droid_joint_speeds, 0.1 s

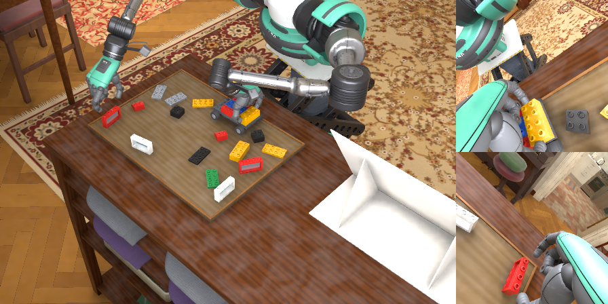R joints 133 16 -125 67 107 -43 28, 721 -50 897, 2 0 -100, 94 34 1, 41, tips 16 9 116, 15 85 118, 6 44 75, -10 40 66, -21 39 60. L joints 119 56 -99 107 130 -104 -111, 405 204 874, 2 1 -100, 97 24 2, 38, tips 15 -10 115, 15 -82 115, 6 -45 63, -10 -43 56, -22 -42 51. Torso joints 126. Base. Camera 1163 1217 1969, -40 -59 -70, -82 57 -1

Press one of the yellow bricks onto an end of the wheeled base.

[-0.02, -0.01, 0.00, -0.02, 0.00, 0.00, -0.01, 0.57, 0.000, 0.000, 0.000, 0.000, 0.000, 0.000, 0.000, 0.000, 0.000, 0.000, 0.000, 0.000, 0.000, 0.000, 0.000, 0.17, -0.03, -0.27, -0.01, 0.04, 0.11, -0.10, 0.76, 0.000, 0.000, 0.000, 0.000, 0.000, 0.000, 0.000, 0.000, 0.000, 0.000, 0.000, 0.000, 0.000, 0.000, 0.000, 0.003, 0.000, 0.000, 0.00]
